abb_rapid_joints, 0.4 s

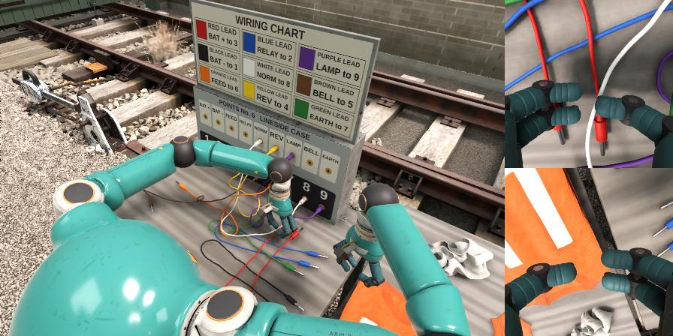R joints 109 102 -71 121 110 -93 -25, 398 -340 1003, 0 0 -100, 34 94 0, 21, tips 0 -19 130, 12 18 131, -12 19 130. L joints 107 27 -71 80 -92 88 151, 499 -61 871, -2 -6 -100, 24 97 -7, 11, tips 0 14 127, 12 -14 129, -12 -14 129. Torso joints 414. Base. Camera -148 -447 1705, 63 48 -62, 61 -79 1
T_ROB_R: MoveAbsJ [109.1,102.0,-71.3,120.6,110.0,-93.0,-25.0], vmax, fine, tool0;
T_ROB_R: g_MoveTo 20.7;
T_ROB_R: Set_thumb [0.0,-19.3,129.5];
T_ROB_R: Set_index [11.5,18.5,130.7];
T_ROB_R: Set_middle [-11.5,18.6,130.4];
T_ROB_L: MoveAbsJ [106.7,27.4,-71.3,80.1,-91.9,88.1,151.0], vmax, fine, tool0;
T_ROB_L: g_MoveTo 10.6;
T_ROB_L: Set_thumb [0.0,13.8,126.8];
T_ROB_L: Set_index [11.5,-13.6,128.9];
T_ROB_L: Set_middle [-11.5,-14.3,128.6];
Set_torso [414.4];
Set_base [0.0,0.0,0.0];

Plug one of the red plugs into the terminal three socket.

T_ROB_R: g_MoveTo 20.5;
T_ROB_R: Set_thumb [0.0,-19.2,129.5];
T_ROB_R: Set_index [11.5,19.1,131.0];
T_ROB_R: Set_middle [-11.5,19.0,131.2];
T_ROB_L: MoveAbsJ [108.4,29.0,-71.3,88.0,-90.9,91.6,165.4], vmax, fine, tool0;
T_ROB_L: g_MoveTo 17.0;
T_ROB_L: Set_thumb [0.0,18.0,129.3];
T_ROB_L: Set_index [11.5,-16.8,130.2];
T_ROB_L: Set_middle [-11.5,-16.5,130.2];
Set_base [-0.1,0.1,0.0];
